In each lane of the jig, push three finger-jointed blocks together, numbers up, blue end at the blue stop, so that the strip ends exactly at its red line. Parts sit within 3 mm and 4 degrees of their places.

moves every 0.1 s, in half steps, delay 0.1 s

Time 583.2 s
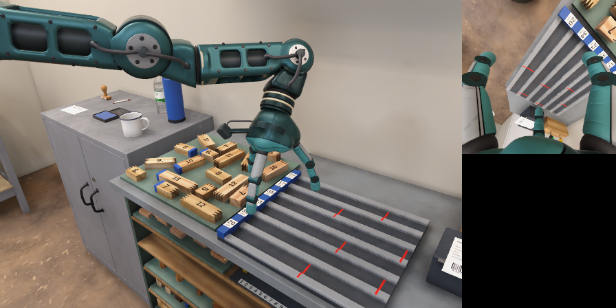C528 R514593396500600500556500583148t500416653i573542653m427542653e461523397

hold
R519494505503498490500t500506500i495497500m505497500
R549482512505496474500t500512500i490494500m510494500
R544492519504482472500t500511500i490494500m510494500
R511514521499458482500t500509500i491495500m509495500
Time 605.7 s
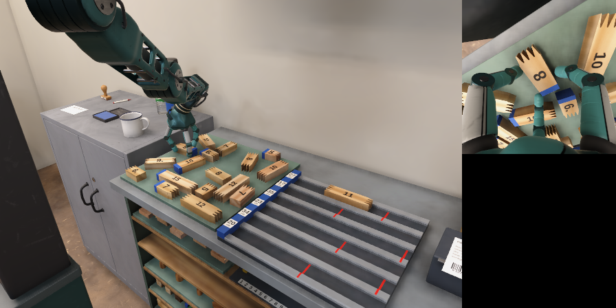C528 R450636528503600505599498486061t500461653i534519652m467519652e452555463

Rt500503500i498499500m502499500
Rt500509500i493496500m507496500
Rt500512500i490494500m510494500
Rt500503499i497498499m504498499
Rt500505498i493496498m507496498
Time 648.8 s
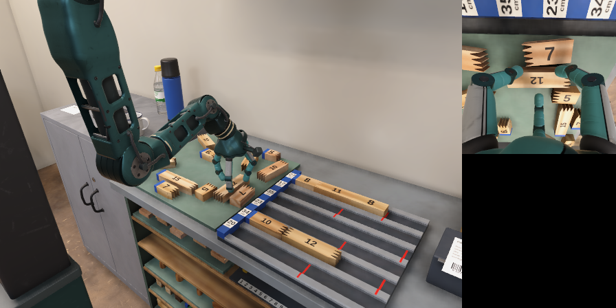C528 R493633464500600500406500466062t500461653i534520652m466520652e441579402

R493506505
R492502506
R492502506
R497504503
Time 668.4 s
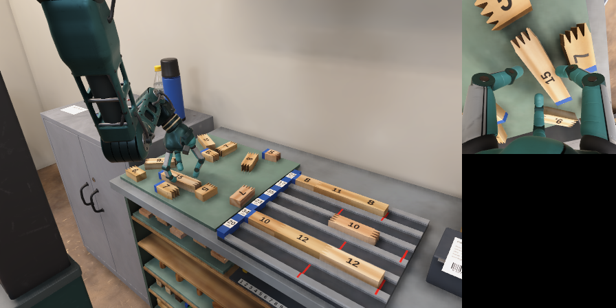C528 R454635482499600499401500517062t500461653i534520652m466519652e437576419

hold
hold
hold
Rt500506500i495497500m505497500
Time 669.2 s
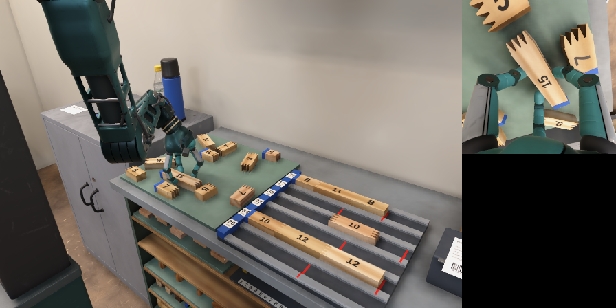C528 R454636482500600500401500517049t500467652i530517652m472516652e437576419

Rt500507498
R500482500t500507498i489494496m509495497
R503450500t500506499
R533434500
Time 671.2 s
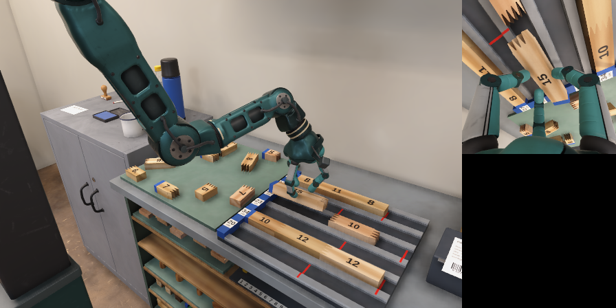C528 R540627439499600500402499519039t500474651i528516652m478512650e465573411

R506514487
hold
R499500501
hold
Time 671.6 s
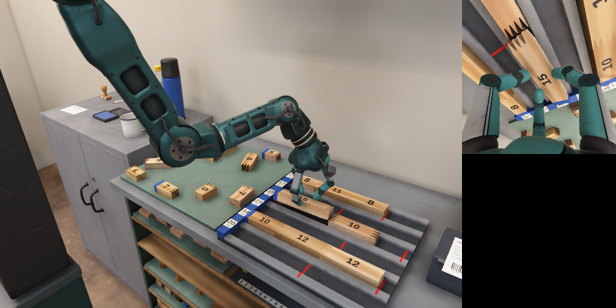C528 R541629438499600500402499519039t500474651i528516652m478512650e465573411

R499502499508504491500
R497504497523510475500
R496504496527512473500
hold
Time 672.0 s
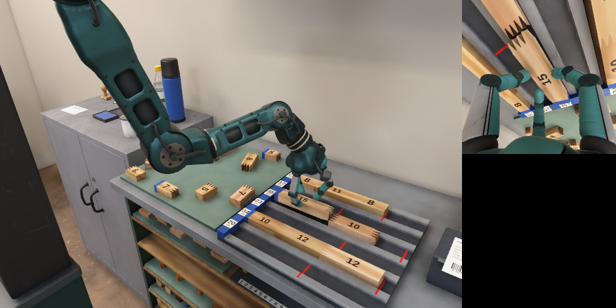C528 R541630438512599511403509525039t500474651i528516652m478512650e457576406

R499500499
hold
R501502501
hold
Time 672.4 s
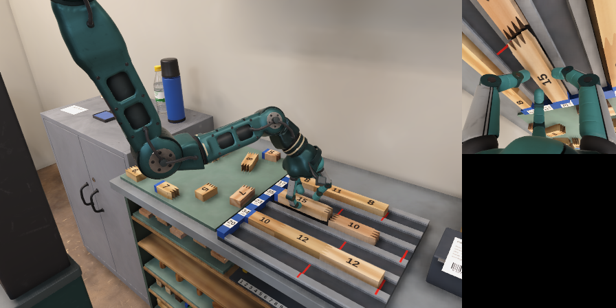C528 R541630438513598513404510526039t500474651i528516652m478512650e456576406

hold
hold
hold
hold
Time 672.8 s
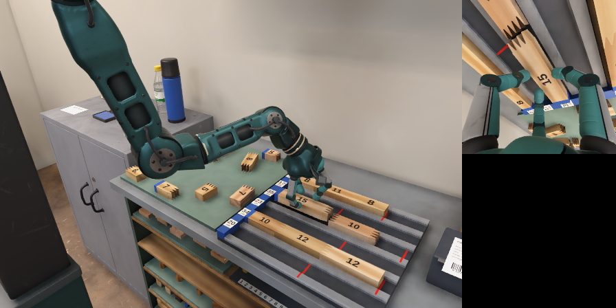C528 R540630437513598513404510526039t500474651i528516652m478512650e456576406

R500500500
hold
hold
R497504500
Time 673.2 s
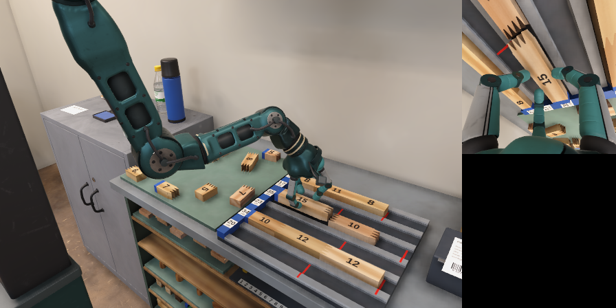C528 R540630437513598513404510526039t500474651i528516652m478512650e456576406

R497508500
R497512500
R500512500
R500512500
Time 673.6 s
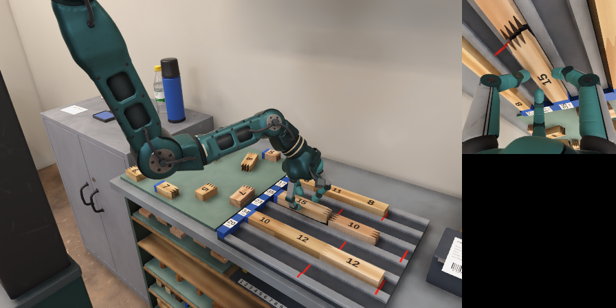C528 R540632438513598513404510526039t500474651i528516652m478512650e456576405

R500508500
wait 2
R499500499500500500500
hold
Ri488493497
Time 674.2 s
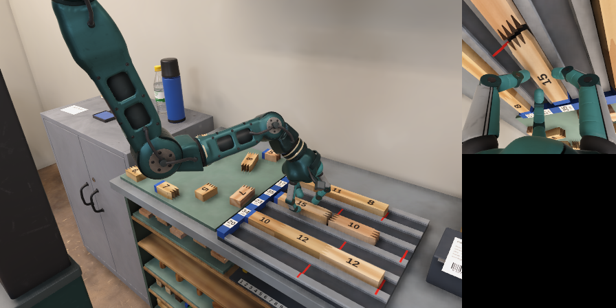C528 R540633438514598513404510525039t500474651i528516652m478512650e456576405

R501500499500500500500t500500499i492495498m502499499
Rt500494501i499499500m495503501
Rt500489502i503502500m490506502
Rt500489502i504503500m489506502
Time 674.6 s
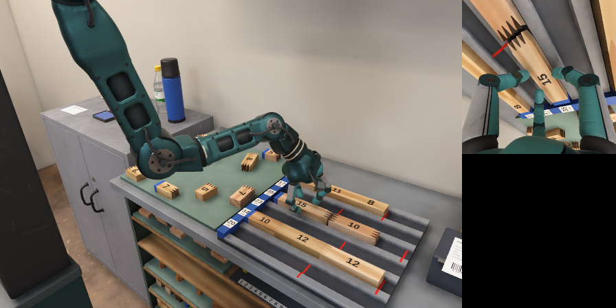C528 R540633437514598513404510525046t500469652i529516652m475515651e456576405

Rm492505501
Rt500498500m496502500
hold
hold
R499494501
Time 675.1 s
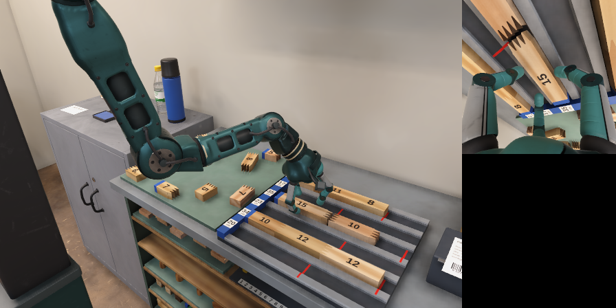C528 R540633437514598513404510525059t500462653i533519652m467519652e456576405

R499490501
R500486500
R500484500
R500486500
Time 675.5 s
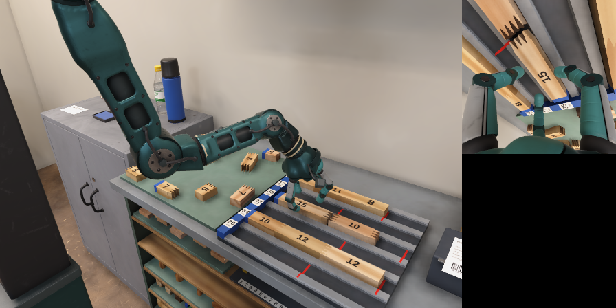C528 R540631438514598513404510525059t500462652i533519652m467519652e456576405

R500492500
R500496500
hold
hold
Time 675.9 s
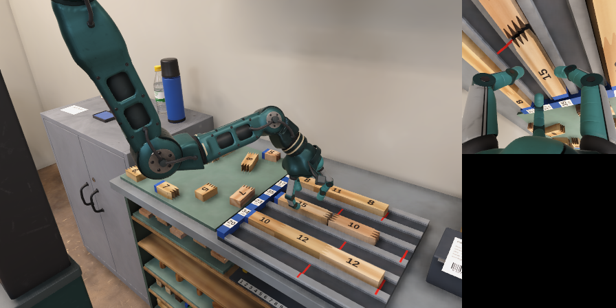C528 R540629438514598513404510525059t500462652i533519652m467519652e456576405

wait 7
Re501510501
Re501516501
R501498501e501522501
Re504524501
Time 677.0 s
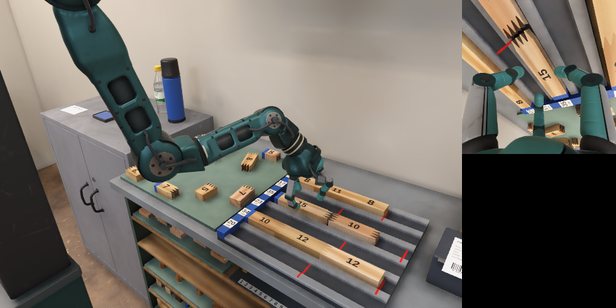C528 R540629438514598513404510525059t500462652i533519652m467519652e456579406

Re504528501
Re504532501
Re504534501
Re506538503
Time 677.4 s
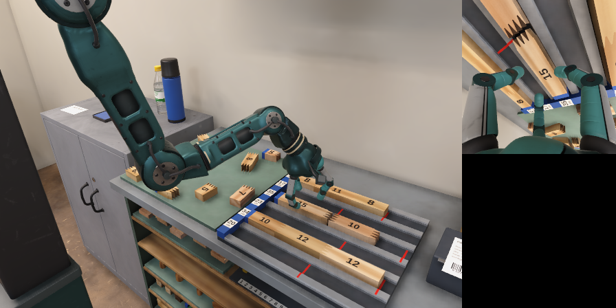C528 R540629438514598513404510525059t500463652i533519652m467519652e457586406

Re507540504
Re510542504
Re512540505
Re512540505
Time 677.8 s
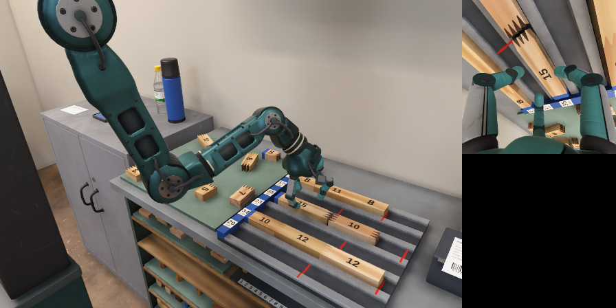C528 R540629438514598513404510525059t500463652i533519652m467519652e459594407

Re513538506
Re513538506
Re516536506
Re516536506
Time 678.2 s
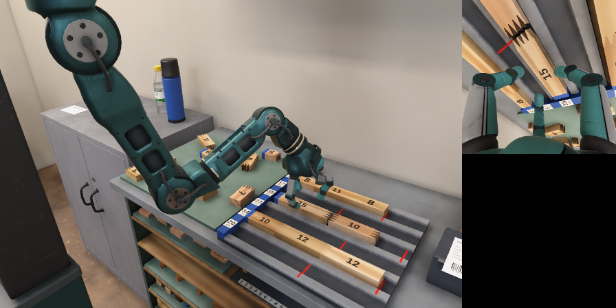C528 R540629438514598513404510525059t500463652i533519652m467519652e462602408

Re517536508
Re519536509
R500500500e519536509
Re519532509
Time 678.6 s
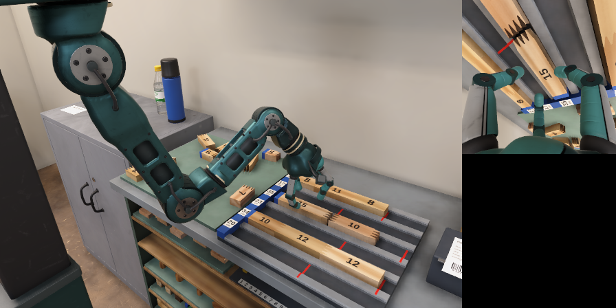C528 R540629438514598513404510525059t500463652i533519652m467519652e465609410

R500500500e516526506
Re513520506
Re510516504
R500502500
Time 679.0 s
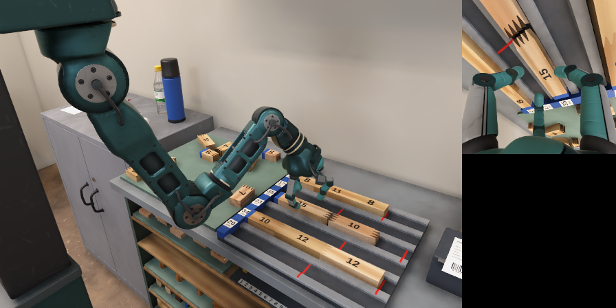C528 R540629438514598513404510525059t500463652i533519652m467519652e468614411

Re504508501
hold
hold
hold
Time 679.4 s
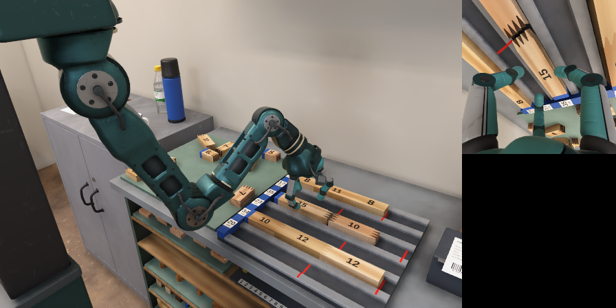C528 R540629438514598513404510525059t500462652i533519652m467519652e469615412

hold
R500482521500496500500
R501464547499492501500
R498464585497488500500
R491480614496484502500
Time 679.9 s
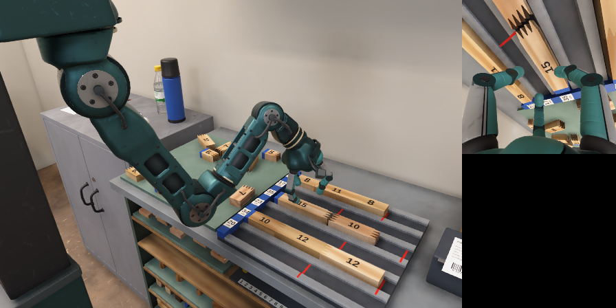C528 R540625444513598513403510522059t500462652i533519652m467519652e473612417

R481492628496480502500
R474498630496480502500
R465500628496482502500
R456498625497482500500
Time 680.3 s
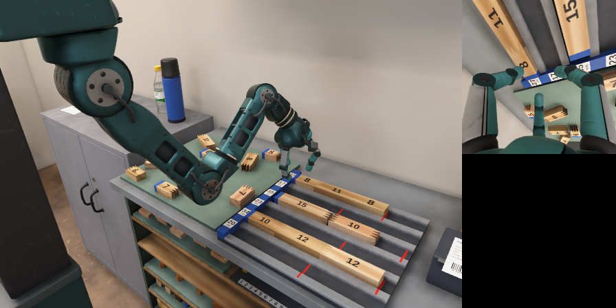C528 R536623470510599511401509508059t500462652i533519652m467519652e473606431

R449498621497482500500
R441500619499482501500
R433500615497482503500
R429500611497482503500
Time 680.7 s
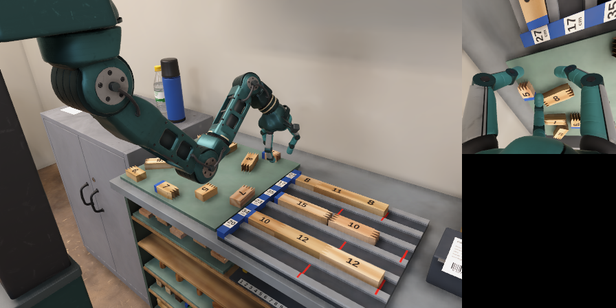C528 R525623495508599510400508495059t500463652i533519652m467519652e469600444

R423498606499484501500
R417500603499484501500
R411500598499484501500
R405500592499484501500
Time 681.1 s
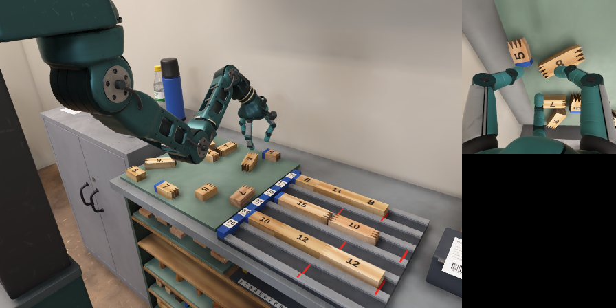C528 R508623518505600508402507483059t500462652i533519652m467519652e462593456

R402498587499484501500
R398498583500484503500
R395502577500486503500
R393506570499486501500
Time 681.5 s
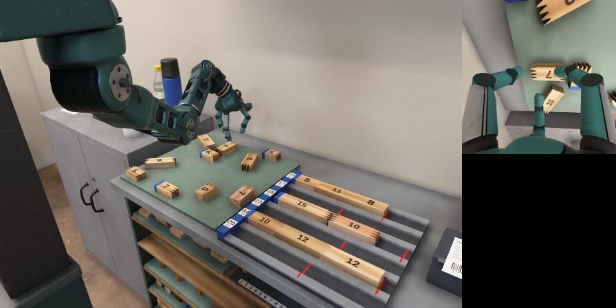C528 R487623536503600507404505472059t500463652i533519652m467519652e452584466

R402510560499486501500
R416514548500488503500
R438522533
R460526520501496501500
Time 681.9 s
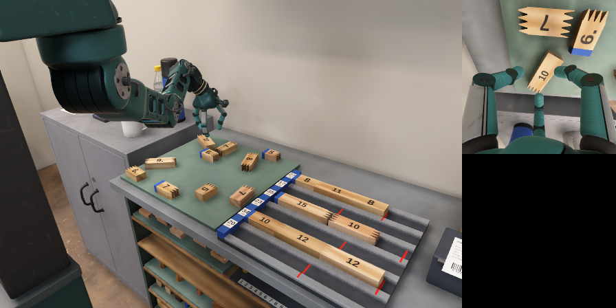C528 R468626547502600506407504463059t500463652i533519652m467519652e444576472

R481520509
hold
hold
hold
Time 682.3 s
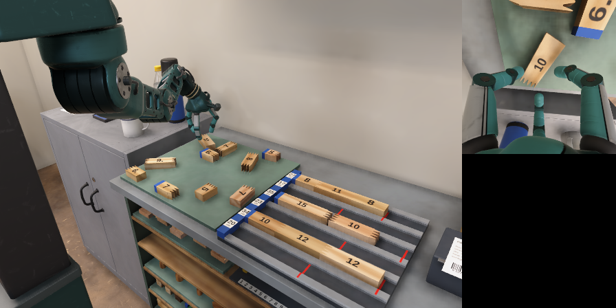C528 R464629549501600507408504462059t500463652i533519652m467519652e442575473

hold
hold
R501510501t500498500i501501500m499501500
R501520501497498500500
R501526501
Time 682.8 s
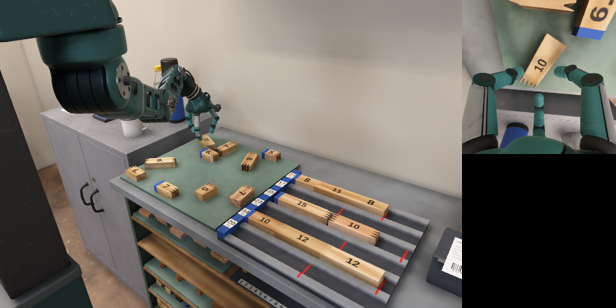C528 R464631549501600506408503462061t500461653i533519652m466519652e443574473

R501526501500500500500
R501522501
R500516500
hold
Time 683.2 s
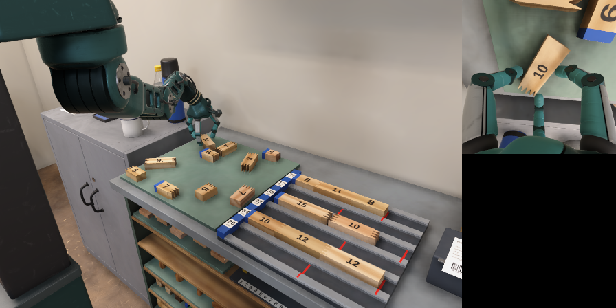C528 R464636549501600506408503462062t500461653i534519652m466520652e443573474

hold
hold
Rt500506500i496497500m504497500
Rt500511500i491495500m509495500
Rt500511500i490494500m510494500
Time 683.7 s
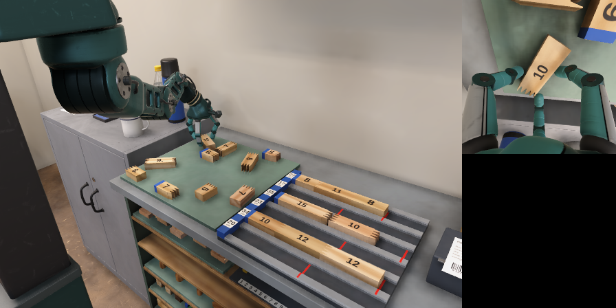C528 R464636549501600506408503462053t500466653i531518652m469518652e443573474

Rt500503499i496498499m504498499
Rt500505497i494496497m506497497
Rt500508497i491495496m509495496
R501484499
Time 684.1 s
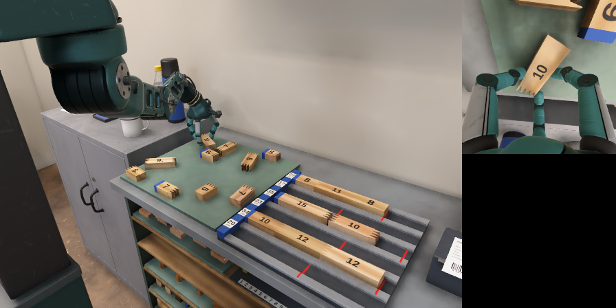C528 R464636549501600506408503462046t500467652i526515651m474515651e443573474

R503454500t500511497i492495498m508495498
R525436487500516500500t500511497i493496498
R565440467500542503500
R600458456506564505500
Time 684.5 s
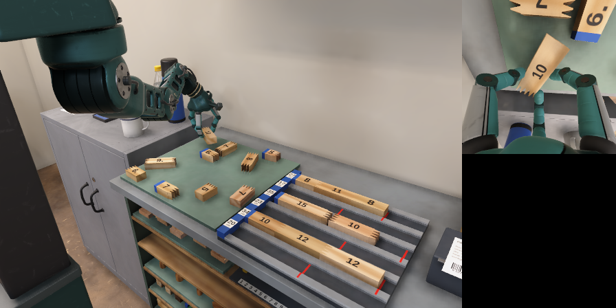C528 R470625546501600506403503474043t500466653i524514651m476514651e445574473

R619470465517576505500
R622474479529580504500
R620468493540580504500
R614466487548576503500
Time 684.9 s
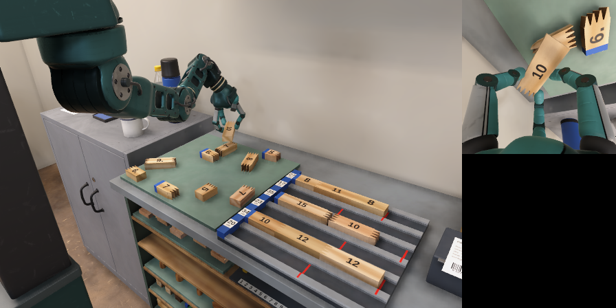C528 R495619542505597524404498530043t500466653i524514651m476514651e458574471

R605466468551574503500
R595468449553572507500
R589468443554572509500
R588472439554570512500
